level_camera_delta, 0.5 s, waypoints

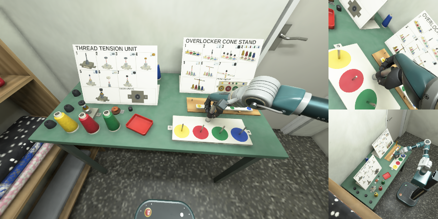R 211 413 340, 0 100 0, -36 0 93, 21, tips 15 29 124, 24 64 125, 6 66 125, -10 40 65, -21 39 59. Base. Head 3 49. Camera 493, 0 75 66, 100 0 0

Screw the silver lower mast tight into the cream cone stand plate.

R500500500500584500483t503521492i498487497m500488495r500500496l501501495 B500500501
